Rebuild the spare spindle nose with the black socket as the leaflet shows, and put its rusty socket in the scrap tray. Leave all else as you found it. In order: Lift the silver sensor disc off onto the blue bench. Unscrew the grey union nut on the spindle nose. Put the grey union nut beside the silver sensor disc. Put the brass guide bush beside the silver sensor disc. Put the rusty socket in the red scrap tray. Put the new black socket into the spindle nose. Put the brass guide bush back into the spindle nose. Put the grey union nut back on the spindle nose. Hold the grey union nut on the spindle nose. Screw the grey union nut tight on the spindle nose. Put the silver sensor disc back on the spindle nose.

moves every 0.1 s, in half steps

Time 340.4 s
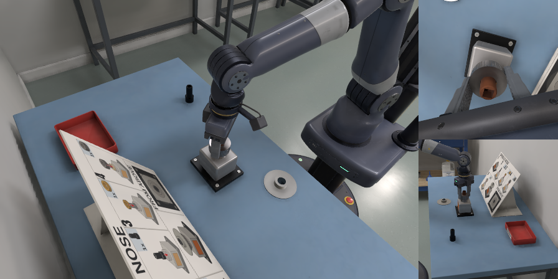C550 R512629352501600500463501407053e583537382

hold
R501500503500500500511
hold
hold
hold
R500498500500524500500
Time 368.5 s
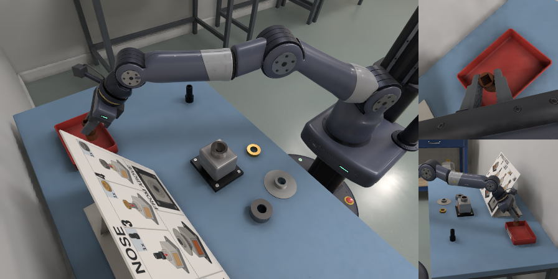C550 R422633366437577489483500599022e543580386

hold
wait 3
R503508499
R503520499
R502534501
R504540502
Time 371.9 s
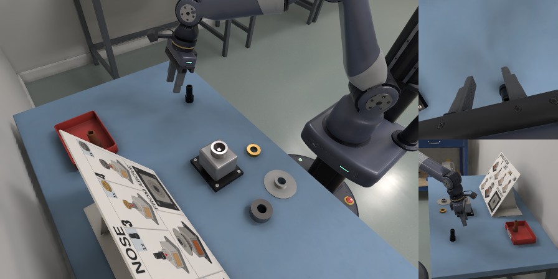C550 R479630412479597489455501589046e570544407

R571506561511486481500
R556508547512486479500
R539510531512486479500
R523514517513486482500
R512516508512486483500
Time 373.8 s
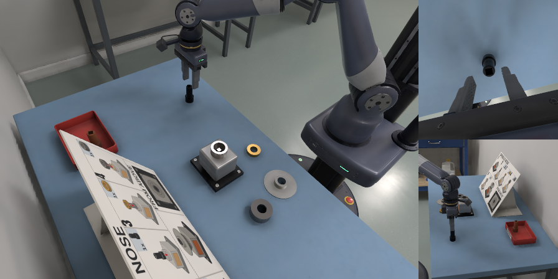C550 R490635422501600500441501581046e568546409

R496538500
R500548500
R502542501
R502528501
R500512500
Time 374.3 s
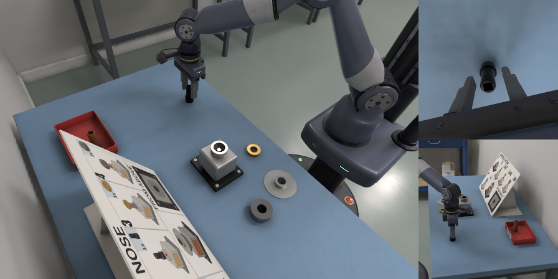C550 R489645422501600500441501581046e564549410

hold
hold
R503498499500500500467
hold
hold
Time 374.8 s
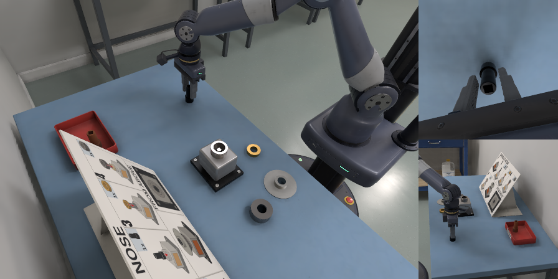C550 R489646422501600500442501581032e564549410

hold
hold
hold
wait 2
R502488501500498500500
R502472501
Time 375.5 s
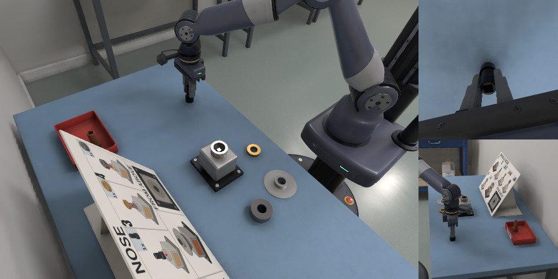C550 R489645422501600500441501581022e564549410

R500446500500496500500
R502424496
R507412485500498500500
R510414474500498500500
R515428456500496500500
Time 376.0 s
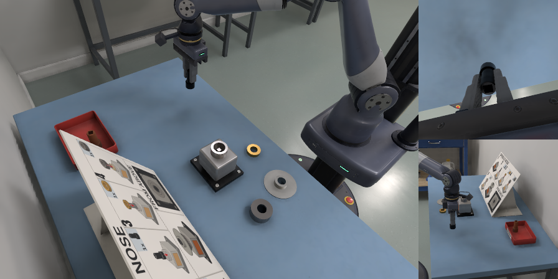C550 R490626419501600500439501579022e570543408

R520444441
R527460420500498500500
R530474408500498500500
R534484399500496500500
R533492397
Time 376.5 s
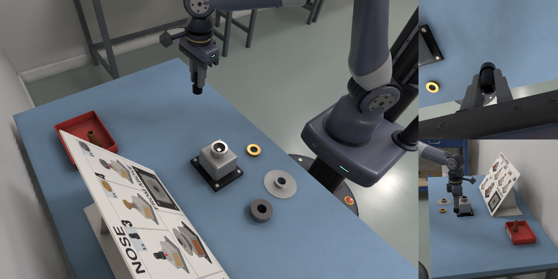C550 R497617397501600500437500577022e579537399

R533498397497498501500
R533498398498498499500
R533498397500496500500
R532498400
R534498401498498499500
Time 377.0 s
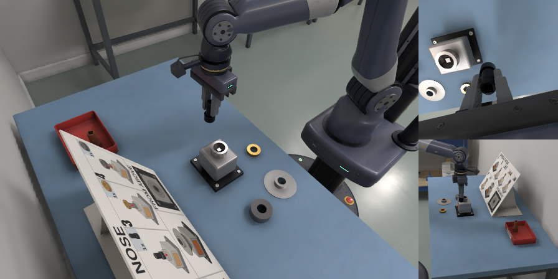C550 R506617369500600501435500576022e585535389

R530498408498498499500
R524502427500496500500
R516508450
R510514474497498501500
R504514491
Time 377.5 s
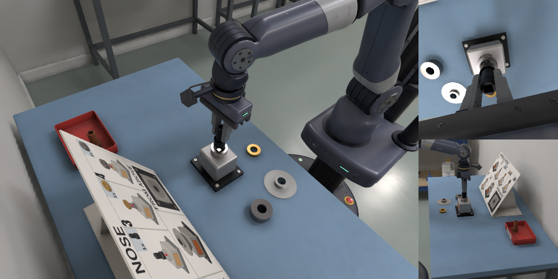C550 R511619352500600500433500574022e586535383

R503508499
hold
hold
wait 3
R500498504
hold
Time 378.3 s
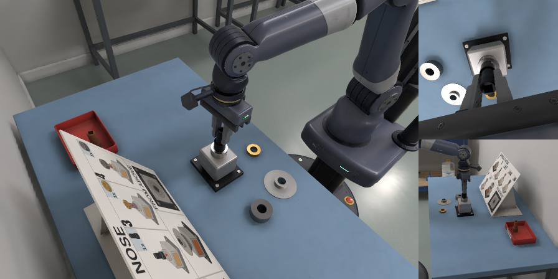C550 R512620352500600500433500574022e586535383

hold
hold
R500500500
R499504502
R501506503
R502504501
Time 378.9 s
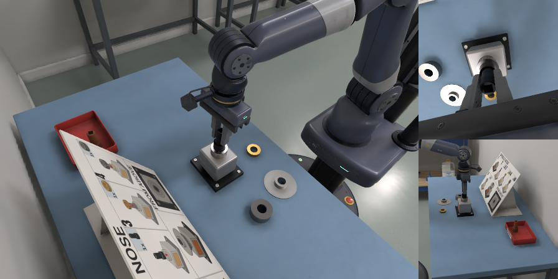C550 R511621352500600500433500574022e586535383

R502502501
R502502501501500498500
hold
hold
R502502501500496500500
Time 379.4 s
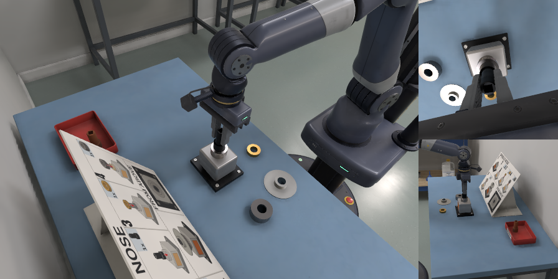C550 R511621352500600500433500574022e585536383

R503500499500494500500
R503500499500494500500
R503502499498494499500
hold
R502496501500498500500
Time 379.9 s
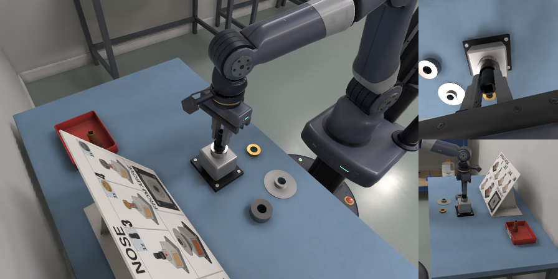C550 R512622351501600500429501571022e585536383

hold
hold
R502502501500504500500
R499508502500508500500
R499512502498508499500
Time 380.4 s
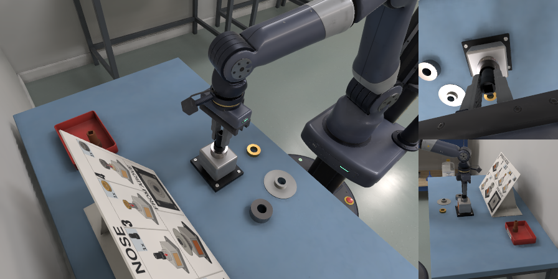C550 R512623351501600500432500573022e585536383

R500510504
R501508503500502500500
R501506503
hold
hold
R501502503500498500500
